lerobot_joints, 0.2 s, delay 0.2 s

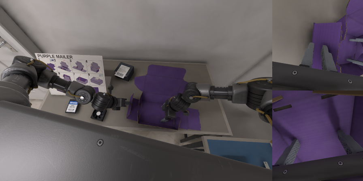R joints 68 22 -116 99 -45 -20 65, 400 -101 817, -2 24 -97, -100 -8 0, 90. L joints 58 46 -117 122 1 -45 -59, 389 146 879, 43 -45 -79, -4 -88 48, 19. Torso joints 871. Base. Camera 112 16 1551, 49 12 -86, 24 -97 0
{"right_j1.pos": 68.0, "right_j2.pos": 21.8, "right_j3.pos": -115.6, "right_j4.pos": 98.5, "right_j5.pos": -45.1, "right_j6.pos": -19.5, "right_j7.pos": 64.9, "right_grip.pos": 82, "left_j1.pos": 57.6, "left_j2.pos": 45.7, "left_j3.pos": -117.2, "left_j4.pos": 122.2, "left_j5.pos": 0.9, "left_j6.pos": -45.2, "left_j7.pos": -58.6, "left_grip.pos": 17, "t1.pos": 871.0, "forward.pos": 0.0, "left.pos": 0.0, "turn_left.pos": 0.0}

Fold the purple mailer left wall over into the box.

{"right_j1.pos": 67.2, "right_j2.pos": 21.5, "right_j3.pos": -115.8, "right_j4.pos": 96.9, "right_j5.pos": -44.2, "right_j6.pos": -18.9, "right_j7.pos": 63.7, "right_grip.pos": 82, "left_j1.pos": 58.3, "left_j2.pos": 41.1, "left_j3.pos": -115.8, "left_j4.pos": 122.9, "left_j5.pos": 0.7, "left_j6.pos": -47.6, "left_j7.pos": -56.5, "left_grip.pos": 45, "t1.pos": 869.5, "forward.pos": 0.0, "left.pos": 0.0, "turn_left.pos": 0.0}
